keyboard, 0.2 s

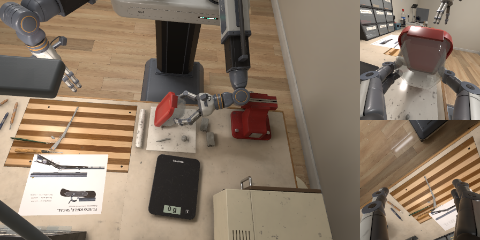R -382 672 477, 1 100 0, 83 -1 -56, 126, tips 0 -75 146, 12 74 147, -12 74 147. L 41 744 394, -95 28 -11, -13 -7 99, 72, tips 0 46 145, 12 -43 146, -12 -44 147. Camera 851, 7 90 43, 100 -7 0

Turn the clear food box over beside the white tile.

L> f3 x15
